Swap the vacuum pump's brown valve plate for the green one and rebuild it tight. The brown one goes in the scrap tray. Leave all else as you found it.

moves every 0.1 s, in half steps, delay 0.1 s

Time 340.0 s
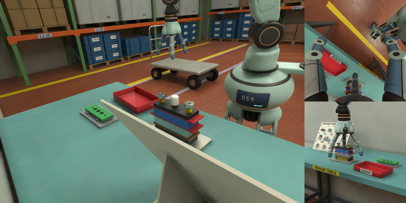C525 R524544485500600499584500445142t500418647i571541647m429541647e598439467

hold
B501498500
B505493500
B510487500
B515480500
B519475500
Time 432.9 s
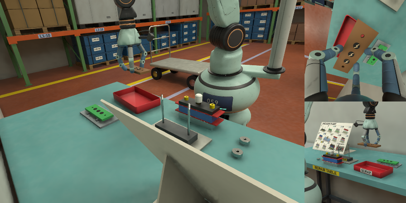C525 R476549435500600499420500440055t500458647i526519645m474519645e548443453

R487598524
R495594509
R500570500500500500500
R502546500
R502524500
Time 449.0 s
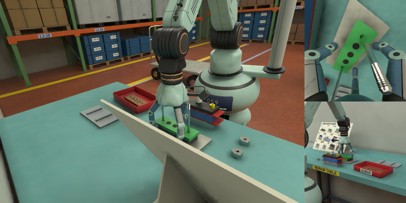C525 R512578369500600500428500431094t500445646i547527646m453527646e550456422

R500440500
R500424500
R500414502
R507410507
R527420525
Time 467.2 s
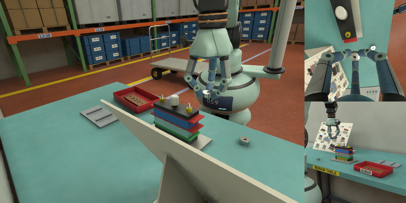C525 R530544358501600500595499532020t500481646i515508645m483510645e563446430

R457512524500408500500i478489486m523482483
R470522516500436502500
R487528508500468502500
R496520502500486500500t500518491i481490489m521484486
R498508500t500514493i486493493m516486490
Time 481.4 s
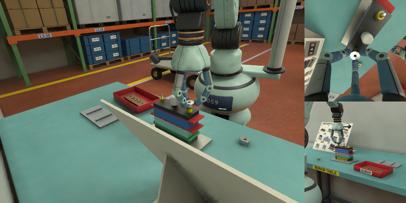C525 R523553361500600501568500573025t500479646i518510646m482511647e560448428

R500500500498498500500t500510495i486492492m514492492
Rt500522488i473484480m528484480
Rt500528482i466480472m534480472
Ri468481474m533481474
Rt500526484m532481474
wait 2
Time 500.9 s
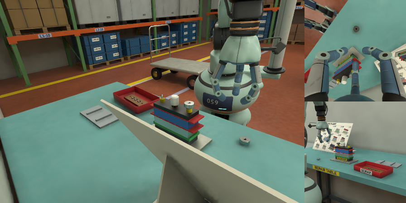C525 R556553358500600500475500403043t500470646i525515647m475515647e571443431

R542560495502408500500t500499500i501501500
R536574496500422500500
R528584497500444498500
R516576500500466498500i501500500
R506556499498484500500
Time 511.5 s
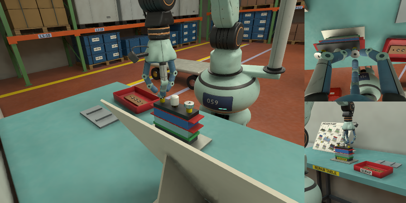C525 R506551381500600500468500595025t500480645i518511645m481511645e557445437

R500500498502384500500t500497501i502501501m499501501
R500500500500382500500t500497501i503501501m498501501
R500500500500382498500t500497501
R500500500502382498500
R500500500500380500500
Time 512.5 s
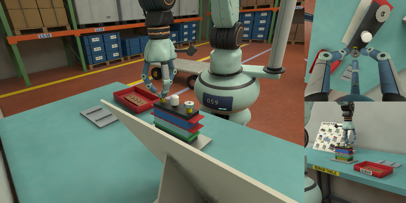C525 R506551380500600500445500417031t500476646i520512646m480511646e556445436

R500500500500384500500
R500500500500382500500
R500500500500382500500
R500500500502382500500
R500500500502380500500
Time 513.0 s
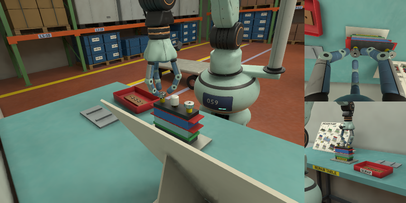C525 R506551380500600500551500414031t500476646i520512646m480511646e557445437

R500500500500382498500
R500500500500384498500
R500500500500380500500
R500500500500382500500
R500502500500386500500
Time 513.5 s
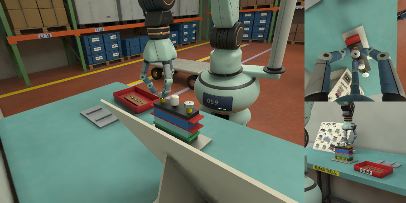C525 R506551380500600500598500519031t500476646i520512646m480511646e556445437

R500512500500406500500t500504499i495497498m505497498
R500520500500432500500t500504500i497498500m503498500
R500514500500462500500i497498501m503499501
Rt500501501i502501501m498502501
Rt500510496i487493493m513493493
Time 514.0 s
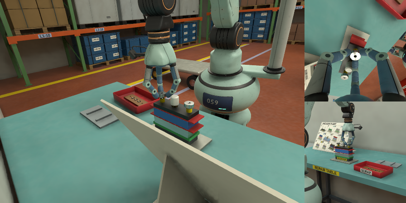C525 R506553380500600500581500558026t500479647i518510647m482511647e556446436

Rt500521488i473485481m526485482
Rt500528481i466480472m534480472
Rt500527483i468481474m533481474
Rm532480474
hold
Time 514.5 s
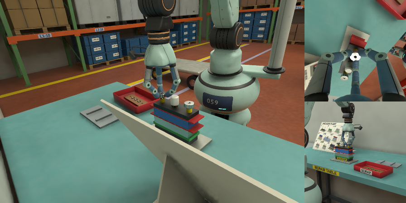C525 R506554380500600500582500558020t500482645i515509645m485511645e556446436

Ri468482475
hold
R502498500500508500500
R502498500500550500500
R502498500500594500500
R500498500500614502500m530478475
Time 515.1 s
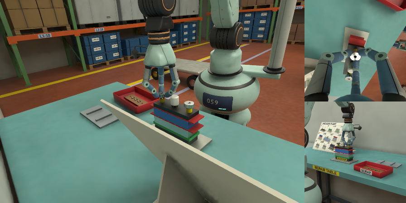C525 R506554380500600500597500525020t500482645i516508645m486511645e556446436

R500498500500620502500
R500498500500618500500
R500498500500620500500
R500498500500620500500i467484475m529477475
R500498500498620502500
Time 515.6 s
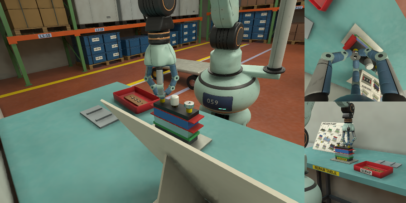C525 R506554381500600500565500424020t500482645i516508645m485511645e556446436

R500498500500620502500
R500498500500618500500
R500498500500620500500
R500498500498618500500
R500498500498618500500i467484475m529476474
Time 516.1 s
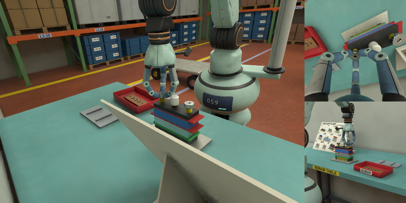C525 R506554380500600500459500409020t500482645i516508645m485510645e556446436

R500498500500618500500
R500498500500618500500
R500498500500620502500
R500498502500618502500
R500498502500620500500
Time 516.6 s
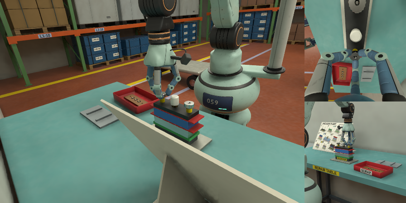C525 R506554380500600500400500508020t500482645i515509645m484510645e556446435

R500498502498620500500
R500498502500620502500
R500498502500618502500
R500498500500618500500
R502498502498618500500
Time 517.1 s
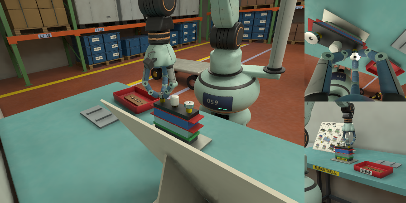C525 R506554380500600500454500589020t500482645i515509644m484510645e555446435

R502496500500612502500t500520488i475487483m525483482
R502494500500568500500t500507497i491495496m509493496
R502490500500520500500t500499500i501501500m499500500
R500484500500478500500t500498500i501501500m498500500
R500482500500446500500
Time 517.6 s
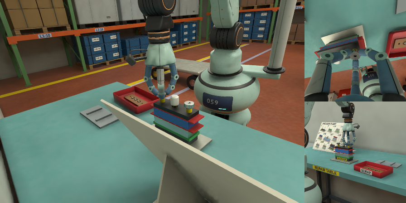C525 R506552380500600500498500600024t500480645i517510645m482511646e556445436

R500488500500416500500
R500496500500394500500t500499500i502501500m499501500
R500500500500384500500t500498501i503502501m498501501
R500502500502382500500t500497501i503502501m497501501
R500500500502382500500m498501501
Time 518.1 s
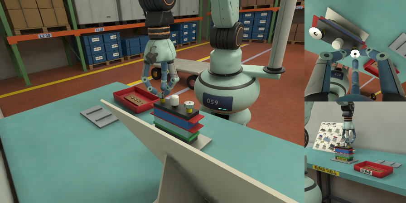C525 R506551380500600500416500555028t500478646i519511646m481511646e557445437

R500500500500382498500i502501501m498501501
R500500500500384498500t500499501
R500500500502384500500
R500500500502382500500
R500500500500382498500
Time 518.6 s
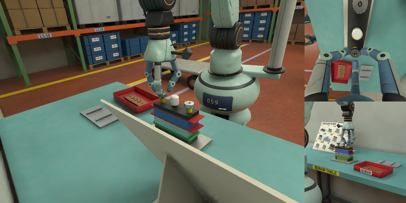C525 R506551380500600500414500450032t500476647i521512647m479512647e557445436

R500500500500380498500
R500500500500382500500
R500500500500382500500
R500500500502382500500
R500500500502382500500
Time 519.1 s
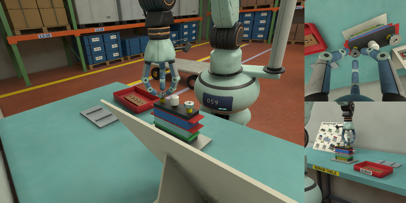C525 R506551380500600500520500402032t500476647i521512647m479512647e557445437

R500500500500380500500
R500500500500382498500
R500500500502382500500
R500500500500380500500
R500500500500382500500
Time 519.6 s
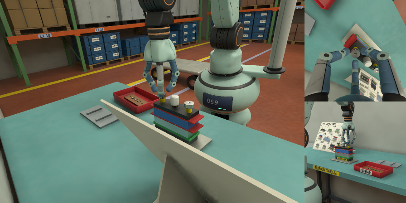C525 R506551380500600500593500464032t500476647i521512647m479512647e557445437

R500500500500382500500
R500502500502384500500t500502499i498499499m502499499
R500512500502404500500t500501500i499500500m501500500
R500520500500432500500t500505500i496498500m504498500
R500514500500464500500m504498500
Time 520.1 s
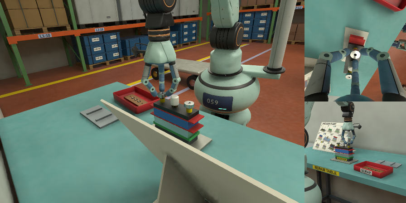C525 R506553380500600500585500553029t500478647i519511646m481511647e556446436

R500504500500488500500t500505500i496498500m504497500
Rt500501500i499499500m501500500
Rt500512494i485491492m515492492
Rt500523487i472484481m528484481
Rt500530480i464479470m536479470
Rt500529482m535480471
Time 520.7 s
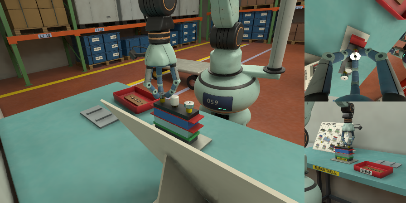C525 R506554380500600500582500558020t500483645i517508646m484509646e556446435

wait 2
Ri464481472
R500498502500508500500
R500498502500550500500
R500498500500594500500
R500498500498614500500
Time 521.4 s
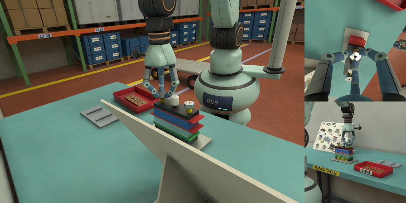C525 R506554380500600500599500514020t500483645i517508646m484509646e555446435

R502498500498618502500
R502498500500618502500
R502498500500620500500i464482472
R500498500500618500500
R500498500500620500500
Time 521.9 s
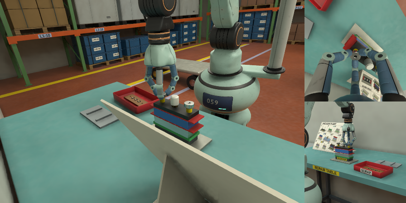C525 R506554381500600500556500417020t500483645i516509646m484509646e556446435

R502498500500620500500
R500498500498620502500
R500498498498620502500
R500498498500618500500
R500498498500618500500
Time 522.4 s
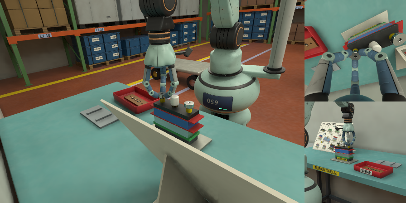C525 R506554381500600500459500409020t500483645i516509646m484508646e556446435

R500498498500618500500
R500498500498620502500
R500498500500618502500i464483471m536482471
R500498500500620500500
R498498500498620500500
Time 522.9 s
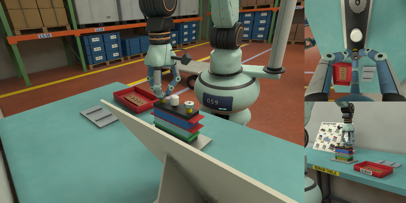C525 R506554380500600500400500508020t500483645i516509646m484509646e556446435

R498498500498618502500
R498498500500618500500
R498498500500618500500
R498498500500618500500
R500498502500618502500
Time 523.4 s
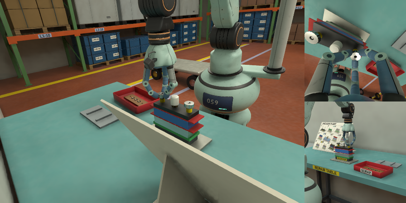C525 R506554380500600500453500588020t500483645i516509646m484509646e555446435

R500498502500612502500t500521488i471486480m529486480
R500494502500570500500t500508497i489495495m511495495
R500490502500522500500t500499500i501500500m499500500
R500486502500478500500t500497500i502502500m497501500
R500482500500446500500t500497499i502502499m498501499
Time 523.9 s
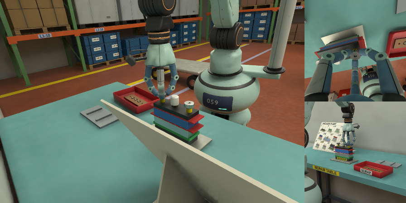C525 R506553380500600500498500600025t500480646i518510646m482509646e556445436

R500488500500416500500
R500496500500392500500t500498500i502501500m498502500
R500500500500384500500t500498501
R500500500502382498500t500498501i501501501
R500500500502382498500i501501501m499501501
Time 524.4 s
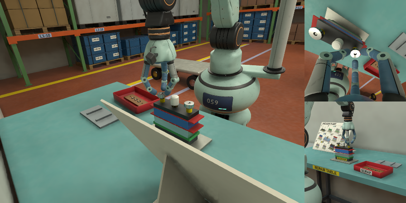C525 R506551380500600500417500556030t500477646i520511646m480511646e556445436

R500500500500380500500
R500500500500382500500t500499500
R500500500500382498500
R500500500500382498500
R500500500500382500500
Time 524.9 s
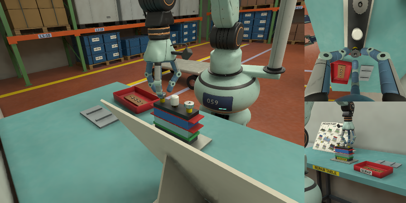C525 R506551380500600500414500449032t500476646i521512647m479512647e556445437

R500500500502384500500
R500500500502382500500
R500500500500380500500
R500500500500382500500
R500500500502382500500
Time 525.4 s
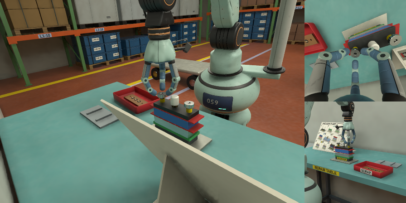C525 R506551380500600500508500400032t500476646i521512647m479512647e557445437

R500500500502380498500
R500500500500382498500
R500500500500384500500
R500500500500382500500
R500500500500382500500
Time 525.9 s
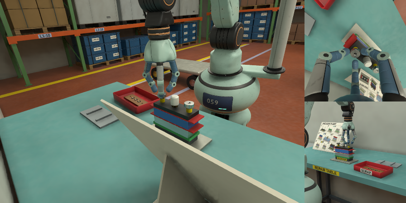C525 R506551380500600500593500464032t500476646i521512647m479512647e556445436

R500500500500382500500
R500502500500386500500i499499500m501499500
R500512500502404500500t500504499i494497498m506496498
R500520500502430500500t500504500i496498500m504498500
R500514500500462500500t500504500i496498500m504498500
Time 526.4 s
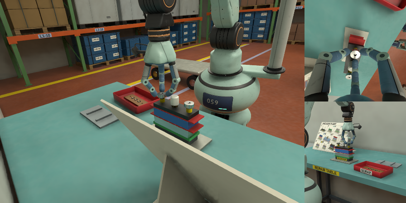C525 R506554380500600501583500556025t500479646i518510646m482510646e556446436

Rt500503501i502501501m499501501
Rt500509496i487492493m513492493
Rt500520489i474484482m527485482
Rt500522487i472483480m529483479
Rt500519489i475485483m525485482
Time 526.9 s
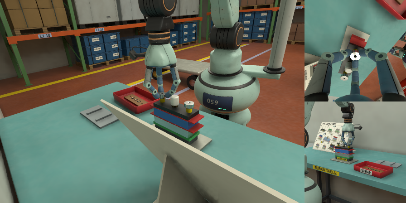C525 R506554380500600500582500557021t500481645i515509645m484509646e556446436

Rm525485483
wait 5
R500496500
hold
Rt500520489i474485482m526484481
Rt500523487i471483479m529482478
R500498500500508500500t500527483i467481473m534480472
R500498500500548500500
R500498498500594500500
R500496498500616500500t500526484m533479472
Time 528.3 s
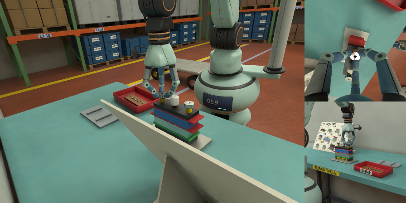C525 R506554380500600500599499514020t500482645i516508645m486511645e555446435

R500496500498618502500
R500498500498618502500
R500498500500618500500i466483473m531477472
R500496500500620500500
R500496500500618500500
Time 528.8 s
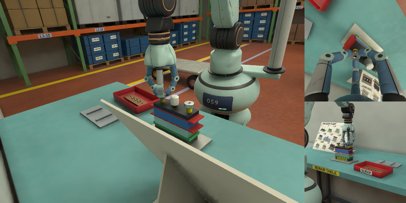C525 R506554380500600500555500417020t500481645i516508645m485510645e556446436

R500498500500620500500
R500498500500618502500
R500496500500620502500
R500496500500618500500
R500498500500620500500
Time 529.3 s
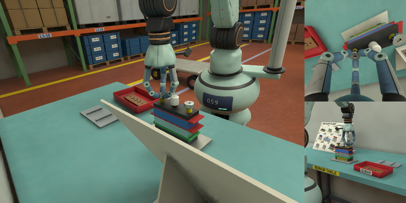C525 R506554380500600500460500409020t500481645i515508645m485510645e556446435

R500498500500620502500
R500496500498618502500
R500496500498618500500i466484474m532477472
R500498500500620500500
R500498500500618500500
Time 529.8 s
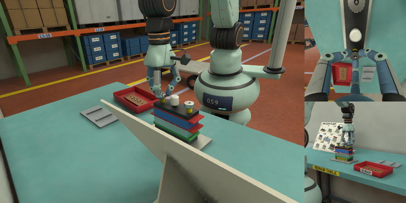C525 R506554380500600500400500497020t500481645i515509645m484509645e555446435

R500496502500618502500
R502496502500620502500
R502498500498618500500
R502498500498618500500
R502496500500620500500
